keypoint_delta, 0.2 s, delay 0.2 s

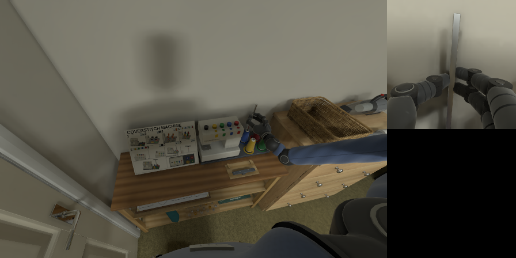R 412 667 776, -13 6 99, 99 -1 13, 4, tips 0 -13 176, 15 14 177, -15 13 178. Base. Camera 876, 0 71 70, 100 1 0

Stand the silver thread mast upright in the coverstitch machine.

R500510500506500500497500499t500518492i500484493m500483493 B500500500
